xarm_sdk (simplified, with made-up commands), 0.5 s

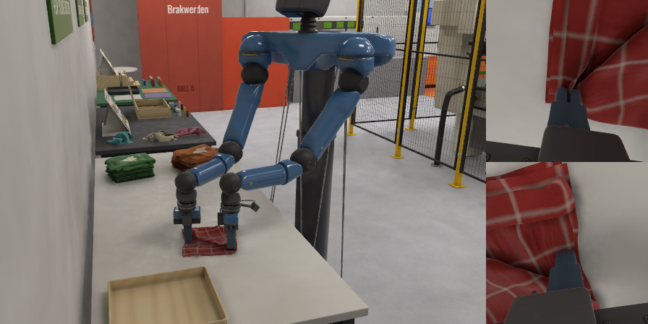R 620 -191 14, 0 0 -100, 56 -83 0, 0. L 590 -26 26, 6 4 -100, -83 -55 -7, 2. Base. Camera 1805 734 800, -82 -48 -31, -50 86 0
right.set_servo_cartesian([620.0, -190.8, 14.5, 180.0, -0.2, 33.7])
right.set_gripper_position(0)
left.set_servo_cartesian([590.0, -26.2, 25.9, -176.1, -0.2, -56.6])
left.set_gripper_position(17)
base.move(0.0, 0.0, 0.0)

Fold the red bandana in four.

right.set_servo_cartesian([617.9, -190.2, 20.6, 180.1, -0.1, 33.3])
right.set_gripper_position(9)
left.set_servo_cartesian([590.4, -26.3, 25.4, -176.1, -0.1, -56.6])
left.set_gripper_position(10)
base.move(0.1, 0.2, 0.0)
